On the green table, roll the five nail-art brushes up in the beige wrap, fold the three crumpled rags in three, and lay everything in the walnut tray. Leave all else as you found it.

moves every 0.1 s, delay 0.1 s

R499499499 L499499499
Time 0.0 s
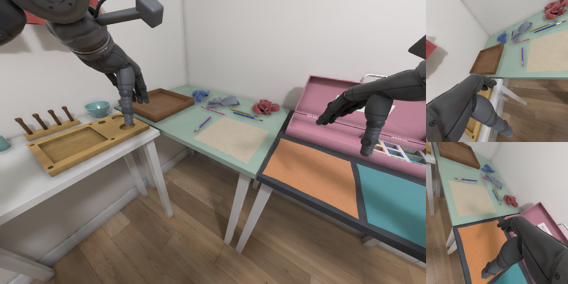C537 R573541317500600500489500599096t515488623i521606624m504606625r487607622l472604602e628536254 L456537331500600500511500401096t515512623i521394624m504394625r487393622l472396602e400522264 E493516

B502502497
B509506488
B518512474
R498499501 B529518461
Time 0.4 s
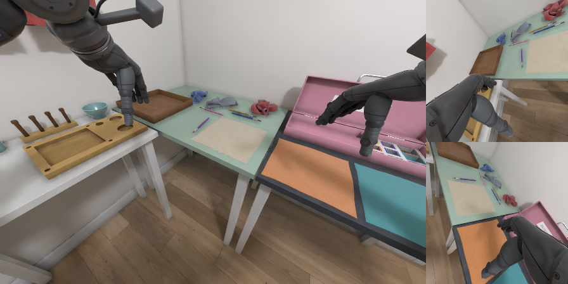C537 R572541317500600500489500599096t515488623i521606624m504606625r487607622l472604602e627536255 L456536331500600500511500401096t515512623i521394624m504394625r487393622l472396602e400523264 E493516

B537524450
B545529440
B550531431
B555533426
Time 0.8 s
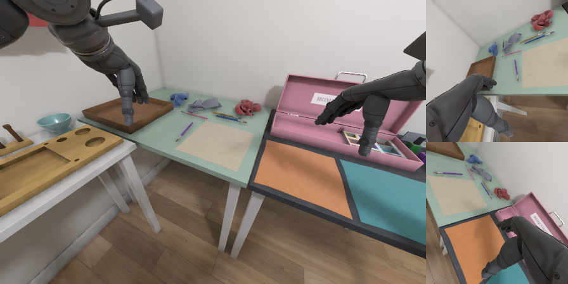C537 R572541317500600500489500599096t515488623i521606624m504606625r487607622l472604602e628536255 L456537331500600500512500401096t515512623i521394624m504394625r487393622l472396602e400523260 E493516

B558535421
B560536420
B559535420
B558535422
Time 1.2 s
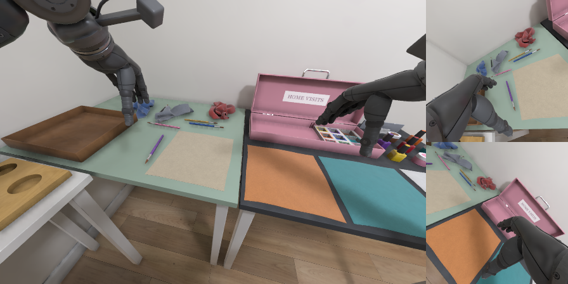C537 R573541317500600500489500599096t515488623i521606624m504606625r487607622l472604602e628536255 L456537331500600500512500401096t515512623i521394624m504394625r487393622l472396602e401522259 E493516

B553532428
B549530434
B542526442
B534522453
